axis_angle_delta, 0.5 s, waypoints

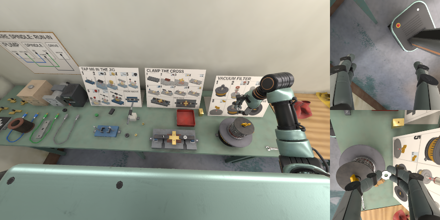R 479 -414 1078, 13 1 -99, 99 -1 13, 12, tips 0 -15 145, 12 12 145, -12 17 147. L 108 327 833, 0 0 -100, -64 -77 0, 126, tips 0 75 145, 12 -74 147, -12 -74 147. Base. Camera 121 -4 1609, 54 2 -84, 3 -100 0

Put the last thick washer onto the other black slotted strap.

right position: 0.0 0.4 0.1; rotation: -0.99 0.01 0.11 0.2; gripper: 0.0; thumb: 0.0 0.5 -0.2; index: 0.0 -0.1 0.0; middle: 0.0 -0.9 -0.3
left position: 0.0 0.3 -0.1; rotation: -1.00 0.03 0.04 0.2
base: 0.0 8.5 0.0
